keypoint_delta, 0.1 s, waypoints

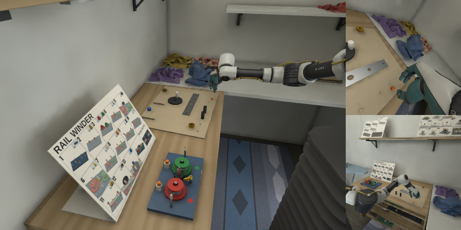R 241 558 1157, 0 100 0, -13 0 99, 24, tips 15 27 124, 24 66 125, 6 66 125, -10 40 66, -22 39 59. Base. Camera 642, 0 54 84, 100 0 0

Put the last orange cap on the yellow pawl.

R500536501501500496501500505t500499500i500499500m500499500r500500499l501501500
